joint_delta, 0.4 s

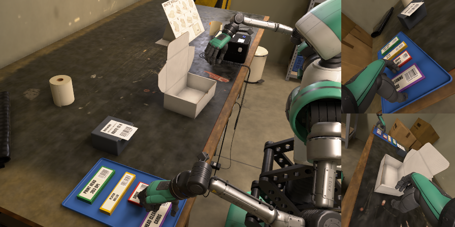R joints 82 83 -66 105 120 -65 -45, 473 -295 149, 6 11 -99, 46 88 12, 33, tips 15 23 125, 21 71 125, 4 71 125, -13 72 121, -27 73 109. L joints -10 52 35 109 62 -74 -6, 436 495 29, 0 1 -100, -100 3 0, 69, tips 15 -5 124, 24 -88 125, 6 -88 125, -10 -40 66, -22 -39 59. Torso joints 223. Base. Camera 259 981 748, 26 -77 -59, -93 -35 5

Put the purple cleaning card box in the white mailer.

R500500500500500500500501t500500500m500501500l500499500 L498494493496494510496492t500494500i500507500m500506500r500500500l500500500 B500500500
